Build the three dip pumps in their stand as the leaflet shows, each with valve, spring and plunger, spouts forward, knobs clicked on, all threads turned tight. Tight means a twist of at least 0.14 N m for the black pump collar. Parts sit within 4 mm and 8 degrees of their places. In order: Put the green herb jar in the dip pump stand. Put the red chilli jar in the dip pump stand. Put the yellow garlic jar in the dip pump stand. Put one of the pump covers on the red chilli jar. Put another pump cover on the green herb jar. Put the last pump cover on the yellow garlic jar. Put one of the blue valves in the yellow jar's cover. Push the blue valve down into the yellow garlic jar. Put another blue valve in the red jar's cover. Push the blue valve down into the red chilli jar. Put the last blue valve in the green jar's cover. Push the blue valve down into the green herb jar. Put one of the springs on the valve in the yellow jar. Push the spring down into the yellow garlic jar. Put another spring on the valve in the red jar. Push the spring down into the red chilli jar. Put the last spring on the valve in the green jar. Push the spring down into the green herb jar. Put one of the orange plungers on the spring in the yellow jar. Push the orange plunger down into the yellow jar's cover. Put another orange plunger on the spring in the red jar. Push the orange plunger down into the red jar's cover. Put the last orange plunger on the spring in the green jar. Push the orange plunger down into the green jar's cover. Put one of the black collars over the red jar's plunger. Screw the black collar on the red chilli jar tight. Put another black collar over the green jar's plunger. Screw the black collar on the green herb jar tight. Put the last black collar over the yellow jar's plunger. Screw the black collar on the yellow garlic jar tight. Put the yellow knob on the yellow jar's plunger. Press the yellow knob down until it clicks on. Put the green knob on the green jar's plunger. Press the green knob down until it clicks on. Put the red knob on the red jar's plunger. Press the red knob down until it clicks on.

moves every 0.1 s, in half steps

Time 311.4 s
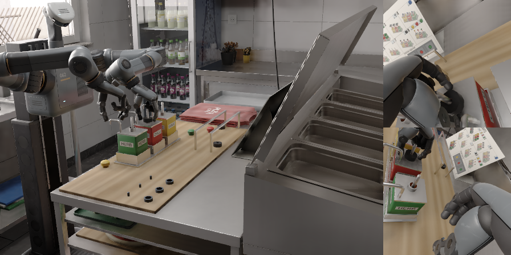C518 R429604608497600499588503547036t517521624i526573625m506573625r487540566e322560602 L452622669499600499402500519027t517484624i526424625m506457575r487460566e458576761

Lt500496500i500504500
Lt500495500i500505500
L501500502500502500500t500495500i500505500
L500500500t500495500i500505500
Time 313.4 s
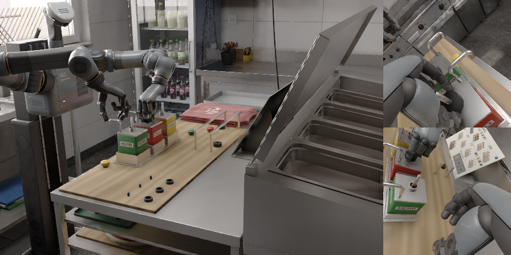C518 R429604609497600499588503547036t517521624i526573625m506573625r487540566e322560602 L453622668500600499565501576018t517478623i526431625m506456564r487459557e458579774

L495500496499554503500
hold
hold
hold
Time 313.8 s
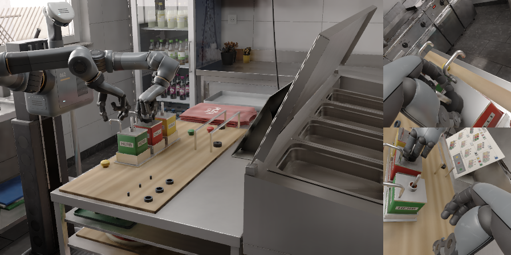C518 R429604609497600499588503547036t517521624i526573625m506573625r487540566e322560602 L453622668499600499575501566019t517478623i526431625m506455564r486458556e458582768

Lt501489498
L497500499t501495499i500505499
L498500501500496500500t501500500i500499500
L498500501500482500500t501501500
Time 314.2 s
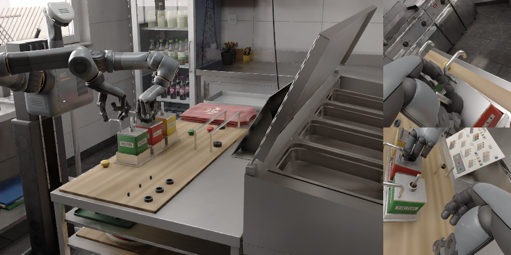C518 R429604608497600499588503547036t517521624i526573625m506573625r487540566e322560602 L453622668499600499573501568021t516480623i526430625m506455564r486458556e458582768

L499500503502466499500t501501500i500498500
L501500502502438499500t501501500i500497500
L502500503500412500500t500502500i500496500
L502500503500404500500t500503500
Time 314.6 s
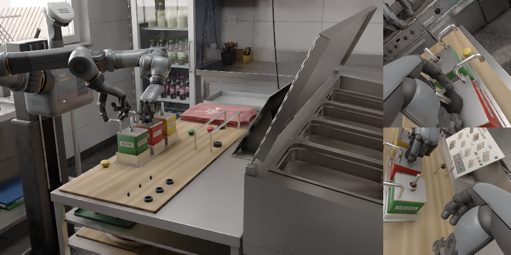C518 R429604608497600499588503547036t517521624i526573625m506573625r487540566e322560602 L453623668499600500530500595024t517482623i526426625m506455564r486458556e457578778

L500500504500404500500i500497500m500500502r500501502
L499500503500406500500m500500506r500501505
L500498500499406498500m500502507r500502508
L500500500501402497500m500501507
